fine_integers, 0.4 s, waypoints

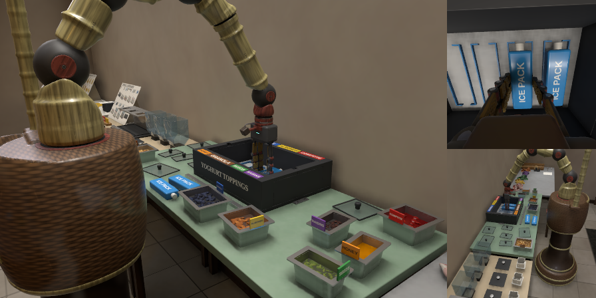R 636 -67 49, 0 0 -100, -1 -100 0, 49. Base. Camera -120 -944 491, 53 80 -29, 83 -56 -3
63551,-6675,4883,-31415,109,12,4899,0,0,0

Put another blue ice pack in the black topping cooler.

63556,-6685,4203,-31422,116,-23,3617,-33,2,2
